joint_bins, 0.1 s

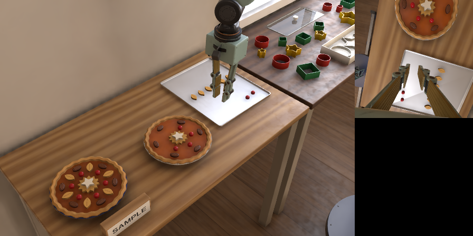R joints 60 42 105 1 33 -68, 422 -662 107, 2 0 -100, 14 -99 1, 29. Torso joints 155. Camera 1292 67 998, -49 -55 -67, -74 67 -1

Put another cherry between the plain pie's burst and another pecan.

134 126 134 129 124 135 43 128
